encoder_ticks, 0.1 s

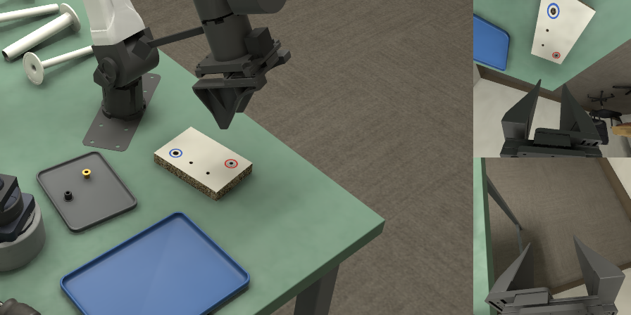R joints -43 -20 141 44 46 91, 320 -337 920, 61 38 -69, 70 -67 25, 75. L joints 29 -27 128 54 93 11, 250 197 910, 39 -15 -91, 31 95 -2, 40. Camera 379 -532 1513, -12 73 -68, 98 20 5
1559,1822,3648,2549,2569,3083,75,2379,1746,3507,2661,3112,2170,40

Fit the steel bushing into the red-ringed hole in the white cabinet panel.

done
